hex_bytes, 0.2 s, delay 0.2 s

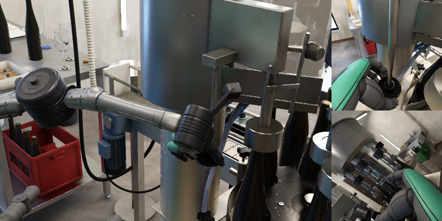R -98 289 338, 52 -6 85, 85 -5 -52, 96, tips 15 -12 123, 21 106 124, 4 106 125, -13 107 122, -28 104 102. L 98 473 744, 49 81 33, 55 1 -83, 54, tips 15 -11 125, 22 -76 125, 4 -83 126, -12 -75 121, -28 -76 109. Camera 1680, 1 45 89, 100 -1 0

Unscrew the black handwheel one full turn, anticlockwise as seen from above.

8008007FE7FF8008000008008008008008008008008008008008008008008008007FF8017FF6D880898255B7F78407F18027B67FD8017D17F28007AA8007FF7B8800
